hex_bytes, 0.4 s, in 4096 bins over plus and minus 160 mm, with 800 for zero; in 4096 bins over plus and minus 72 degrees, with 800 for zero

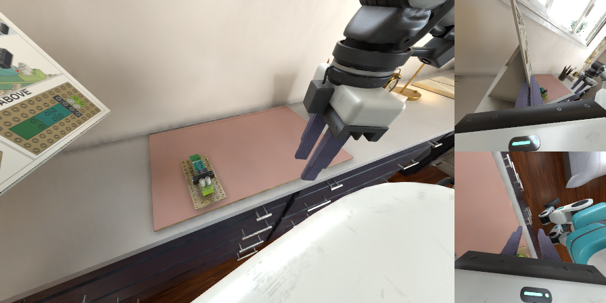R 158 239 202, 0 100 0, -9 0 -100, 43. L -408 54 -33, 29 22 93, 85 -50 -15, 3. Base. Camera 440, 0 71 70, 100 0 0

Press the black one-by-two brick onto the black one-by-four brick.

800800800800800800A937FF7FB804800800800FF880080067F
